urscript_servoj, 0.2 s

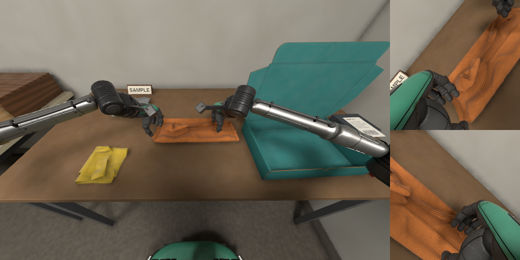R joints 79 44 -74 111 40 -75 61, 560 -91 80, 7 1 -100, 99 11 7, 44, tips 15 18 124, 21 76 125, 4 76 125, -13 77 121, -28 78 109. L joints 83 60 -76 117 59 -63 40, 528 157 88, 0 1 -100, -94 35 0, 43, tips 15 -18 124, 21 -76 125, 4 -76 125, -13 -76 122, -28 -78 110. Torso joints 202. Base. Head 0 35. Camera 164 0 451, 70 0 -71, 0 -100 0
servoj([1.3777, 0.7633, -1.3000, 1.9428, 0.7054, -1.3031, 1.0719]) # right
rq_move(139) # right
set_thumb([0.015, 0.018, 0.124]) # right
set_index([0.021, 0.076, 0.125]) # right
set_middle([0.004, 0.076, 0.125]) # right
set_ring([-0.013, 0.077, 0.121]) # right
set_little([-0.028, 0.078, 0.109]) # right
servoj([1.4476, 1.0500, -1.3316, 2.0408, 1.0267, -1.1026, 0.7002]) # left
rq_move(140) # left
set_thumb([0.015, -0.018, 0.124]) # left
set_index([0.021, -0.076, 0.125]) # left
set_middle([0.004, -0.076, 0.125]) # left
set_ring([-0.013, -0.076, 0.122]) # left
set_little([-0.028, -0.078, 0.110]) # left
set_torso([0.202])
set_base([0.000, 0.000, 0.0000])
set_head([-0.0015, 0.6185])

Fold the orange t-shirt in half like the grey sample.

servoj([1.3836, 0.7562, -1.2957, 1.9421, 0.7547, -1.2596, 0.9818]) # right
rq_move(138) # right
set_thumb([0.015, 0.017, 0.124]) # right
set_middle([0.004, 0.077, 0.125]) # right
servoj([1.4505, 1.0812, -1.3145, 1.9663, 1.1709, -1.0259, 0.4506]) # left
set_thumb([0.015, -0.017, 0.124]) # left
set_ring([-0.013, -0.077, 0.122]) # left
set_little([-0.027, -0.078, 0.110]) # left
